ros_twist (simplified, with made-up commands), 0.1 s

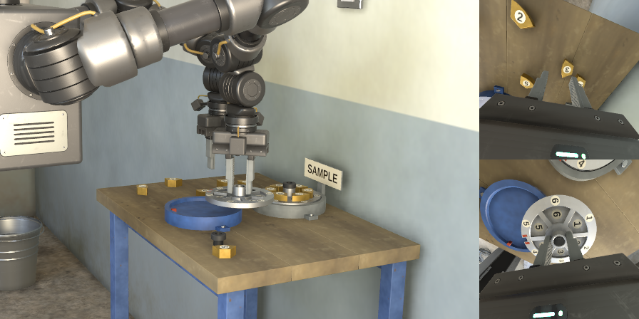R 492 -128 83, 0 -1 -100, 75 -67 1, 27. L 609 151 67, -1 0 -100, 100 2 -1, 42. Base. Camera -367 -1484 500, 52 83 -22, 85 -53 3

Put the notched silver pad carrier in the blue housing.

right_twist: {linear: {x: -0.078, y: 0.164, z: -0.002}, angular: {x: 0.01, y: 0.06, z: 1.72}}
right_gripper: {position: 0.018}
left_twist: {linear: {x: 0.036, y: 0.027, z: -0.066}, angular: {x: -0.06, y: 0.03, z: 0.19}}
left_gripper: {position: 0.042}
cmd_vel: {linear: {x: 0.000, y: 0.000}, angular: {z: 0.00}}
